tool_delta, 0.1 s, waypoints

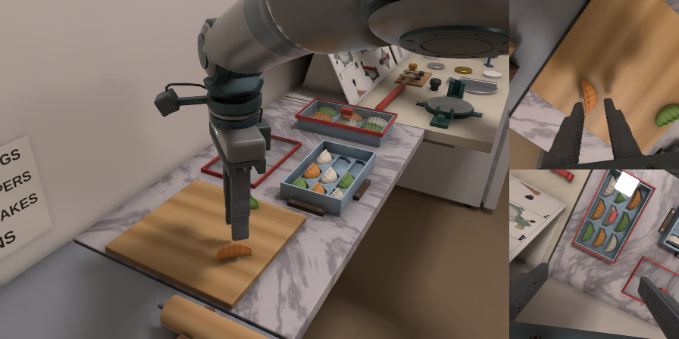R 131 248 1057, 0 100 0, -19 0 -98, 128. L -25 409 546, 0 100 0, -27 0 96, 29. Camera 473, 0 50 86, 100 0 0

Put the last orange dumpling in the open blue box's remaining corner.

R500500500500500500500 L509496503500500505500
